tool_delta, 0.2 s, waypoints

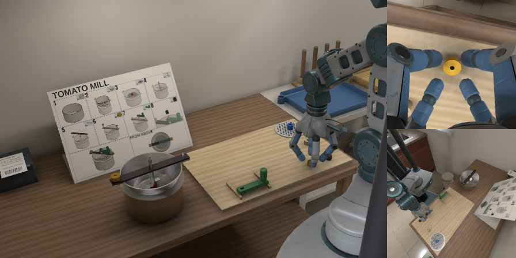R 324 814 1139, 1 100 0, -99 1 13, 40, tips 0 -29 157, 30 0 157, 0 30 157, -29 0 157. Camera 861, -3 52 85, 100 6 0

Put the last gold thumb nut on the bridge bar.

R500501515500500500499t500499500i501500500m500499500r500500500
